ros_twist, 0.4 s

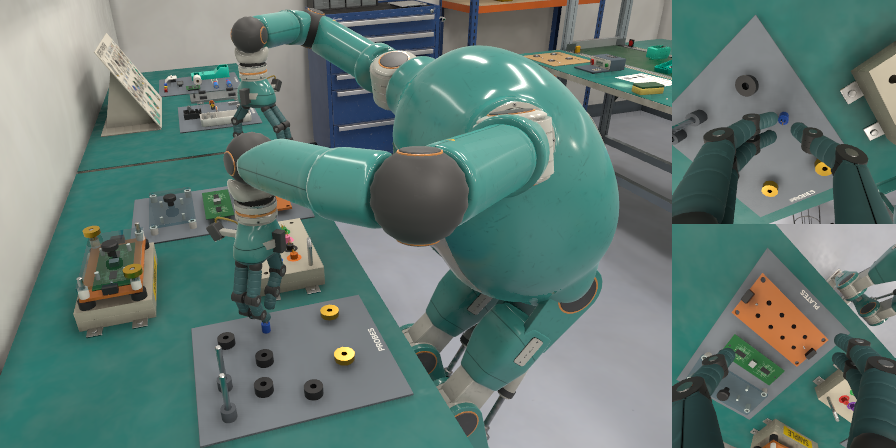R 389 -292 940, 0 0 -100, -71 71 0, 110, tips 0 -64 146, 12 63 147, -12 63 147. L 467 193 850, 4 5 -100, -64 -77 -7, 14, tips 0 16 145, 12 -15 146, -12 -15 147. Base. Camera 520 891 1347, -21 -86 -46, -96 26 -5

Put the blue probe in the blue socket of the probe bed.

right_twist: {linear: {x: 0.000, y: 0.000, z: 0.000}, angular: {x: 0.00, y: 0.00, z: 0.00}}
right_gripper: {position: 0.110}
right_thumb: {thumb_x: 0.000, thumb_y: 0.000, thumb_z: 0.000}
right_index: {index_x: 0.000, index_y: 0.000, index_z: 0.000}
right_middle: {middle_x: 0.000, middle_y: 0.000, middle_z: 0.000}
left_twist: {linear: {x: 0.000, y: 0.000, z: -0.059}, angular: {x: 0.00, y: 0.00, z: 0.00}}
left_gripper: {position: 0.009}
left_thumb: {thumb_x: 0.000, thumb_y: -0.006, thumb_z: 0.002}
left_index: {index_x: 0.000, index_y: 0.010, index_z: 0.000}
left_middle: {middle_x: 0.000, middle_y: 0.012, middle_z: 0.000}
cmd_vel: {linear: {x: 0.000, y: 0.000}, angular: {z: 0.000}}
